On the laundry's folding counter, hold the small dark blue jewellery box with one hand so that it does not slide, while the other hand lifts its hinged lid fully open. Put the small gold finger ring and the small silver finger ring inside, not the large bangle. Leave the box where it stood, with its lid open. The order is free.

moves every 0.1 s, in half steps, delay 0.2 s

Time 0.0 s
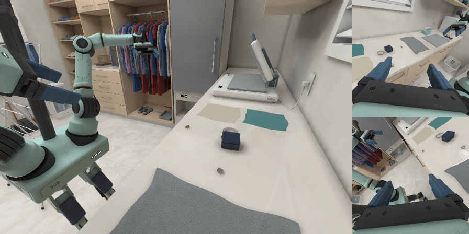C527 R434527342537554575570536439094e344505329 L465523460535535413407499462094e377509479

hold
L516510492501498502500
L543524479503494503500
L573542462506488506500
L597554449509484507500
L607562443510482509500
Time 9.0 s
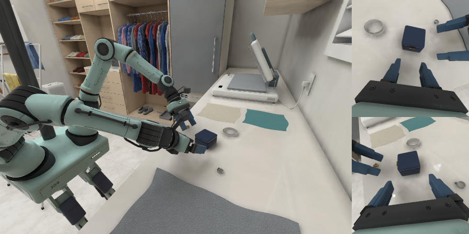C527 R516595374560558556568500427094e409537337 L513593403546574451427500432049e423511442

R531520527 L511512488
R521512518 L516516484
L517518481
R503502503 L514518480
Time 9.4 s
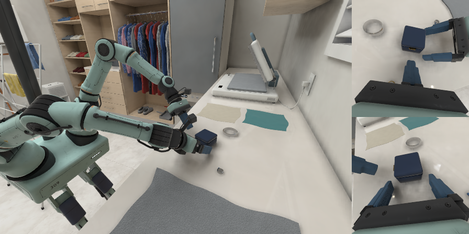C527 R522599380560558556568500427094e414545343 L515594402546574451427500432000e424512441

L514516480
hold
hold
L501502497
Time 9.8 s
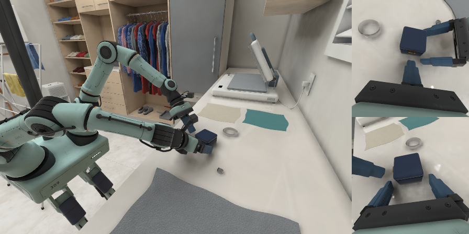C527 R523600380560558556568500427094e415547344 L517597399546574451427500432000e427514438

R500500500500498500469
hold
hold
hold
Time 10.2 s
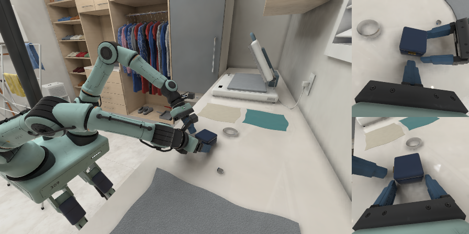C527 R523600381560558556568500427069e416547344 L518597398546574451427500432000e428514437

hold
hold
R500500500500500500490 L507506495
L511512490
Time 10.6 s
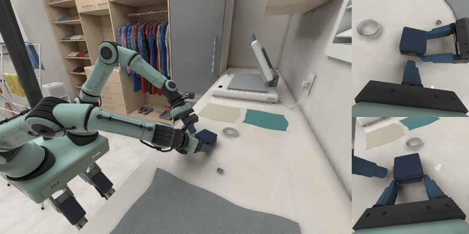C527 R523600381559557556569500427069e416547344 L518597398546574451427500432000e428514437

L514514487
L514510487
L513506489
L511502490
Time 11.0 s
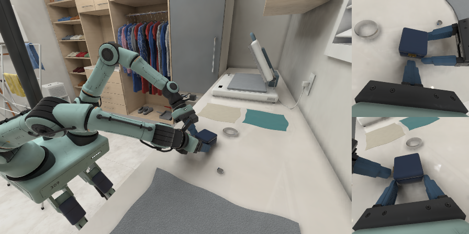C527 R523600380559557556569500427069e416547344 L519599396546574451427500432000e429515436

L507500491
hold
L501492497
L500484500
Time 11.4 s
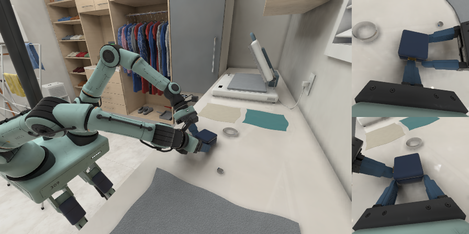C527 R523600380559557556569500427069e416547344 L521599395546574451427500432000e431517434

L502478499
L504474499
L507466491
L512456485500500500500
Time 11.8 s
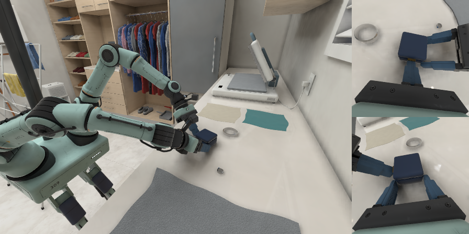C527 R523600380560557556568500427069e416547344 L521597395546574451427500432000e430516434

L517456481
L521456476
L525460474
L526462472
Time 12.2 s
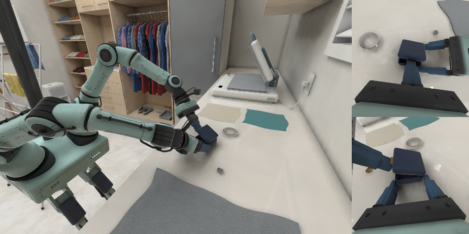C527 R523600380560557556569500427069e416547344 L523590392546574451427500432000e429515432

L529468469
L530472464
L534480463
L534486465
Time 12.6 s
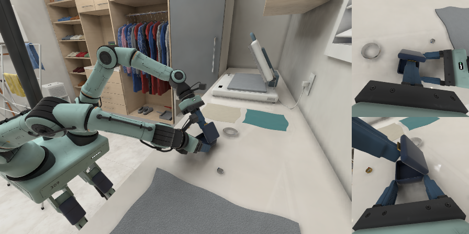C527 R523600380559557556569500427069e416547344 L528584387545574451427500432000e430517428

L529492469
L524498472
L520500478
L516502484
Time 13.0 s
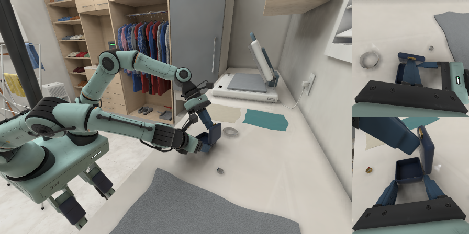C527 R523600381559557556569500427069e416547344 L533581382545574451427500432000e434521423

hold
L505500496
hold
hold
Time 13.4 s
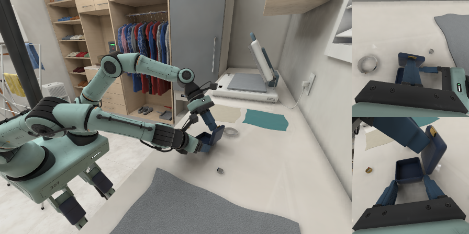C527 R523600380560557556568500427069e416547344 L536582379545574451427500432000e436524420

hold
R500502500499500498511
hold
hold
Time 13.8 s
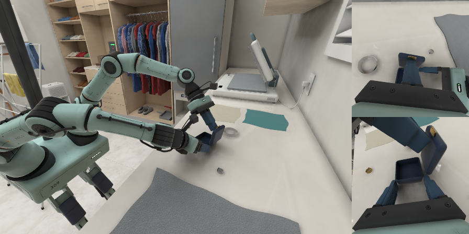C527 R523600380559557556568501427074e416547344 L536581379546574451427500432000e436524420

hold
hold
hold
R490500491 L492498507
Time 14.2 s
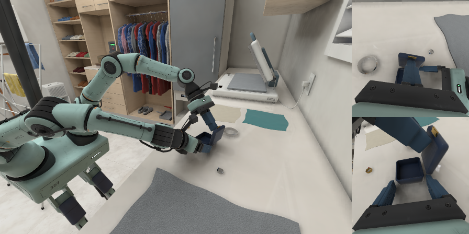C527 R523600381560557556568500427080e416547343 L536582379546574451427500432000e436524420

R474498475 L474494524
R456492454500504500500 L453484523503494501500
R444482441500510500500 L434472504504484505500
R435468429500518500500 L434472468505478507500
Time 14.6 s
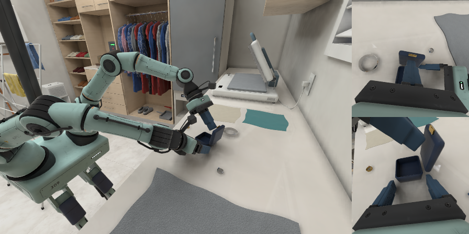C527 R521600378560557556568500427080e414545342 L534581381546574451427500432000e435523421

R428458421500526500500 L451486432507474508500
R425454414501530502500 L479510410507474508500
R423454408501532502500 L506534396506478506500
R423452408501534502508 L524548394504482505500
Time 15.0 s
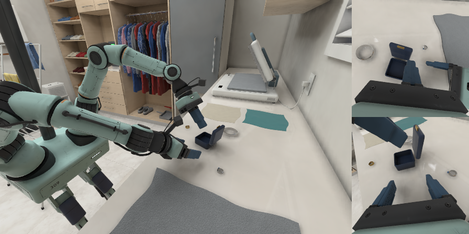C527 R510594366566557549559500420080e404534333 L524578375548577459436499423000e425515419

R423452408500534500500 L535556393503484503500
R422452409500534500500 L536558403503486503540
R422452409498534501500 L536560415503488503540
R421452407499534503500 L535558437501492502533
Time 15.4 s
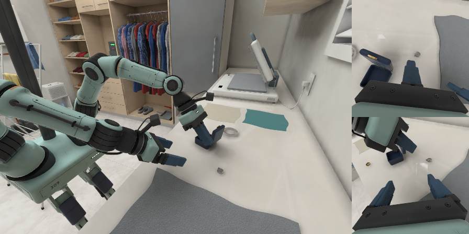C527 R497586350574557535542500409088e388521327 L528585358550580467445500417000e427525402

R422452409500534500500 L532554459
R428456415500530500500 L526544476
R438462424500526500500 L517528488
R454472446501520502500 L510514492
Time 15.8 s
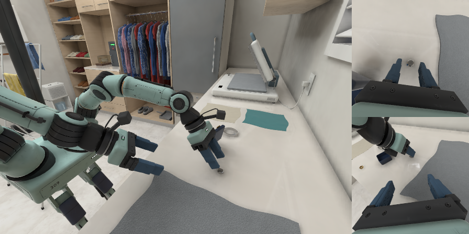C527 R483578335580557519523500403088e371512326 L534595347550581470449500414046e434540393

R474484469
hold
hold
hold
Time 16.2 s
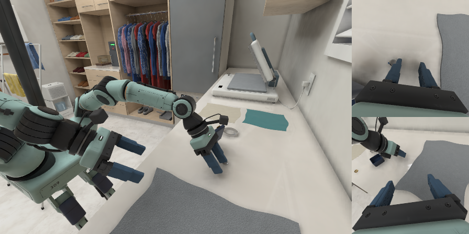C527 R476573326581557511513500401088e361508327 L535598346550581470449500414046e436544392

hold
L482494527500498500500
L463488557501496502500
L442480588501494502500
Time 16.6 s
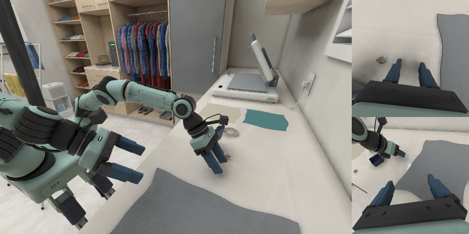C527 R476573326581558510513500401088e361508327 L535598346551581470449500414046e436544392

L429478605501492504500e434392540
L426480615502492506500
L428482622504490505500
L437484628505486507500
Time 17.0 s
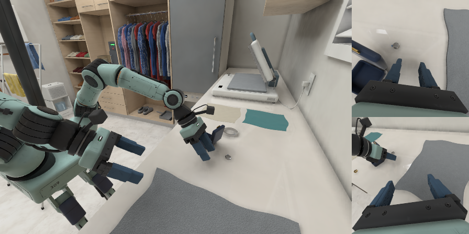C527 R476573326581558511513500401088e361508327 L526594360551581472452499412046e428530397

L443486634503482509500
L455488639504478511500
L465490642505474513500
L474492645507470513500
